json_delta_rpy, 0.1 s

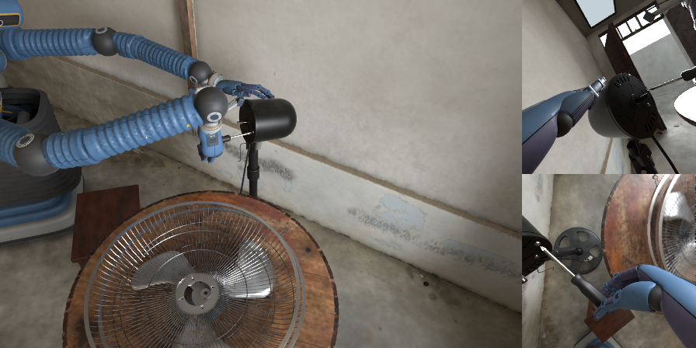R 883 -623 852, -13 77 -63, 6 -63 -78, 20, tips 14 28 144, 25 63 143, 7 63 144, -10 53 137. L 1050 -469 807, 31 -66 -68, -66 36 -66, 18, tips 62 -120 84, 32 -153 119, -17 -153 126, -23 -142 126. Camera 765 -1476 1616, 23 65 -73, 96 -29 5

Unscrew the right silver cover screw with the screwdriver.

{"right": {"position": {"x": -0.2, "y": 0.8, "z": 0.3}, "rotation": {"roll": 0.7, "pitch": 0.1, "yaw": -0.3}, "grip": 0.04}, "left": {"position": {"x": 0.1, "y": 0.2, "z": 0.0}, "grip": 0.02}}
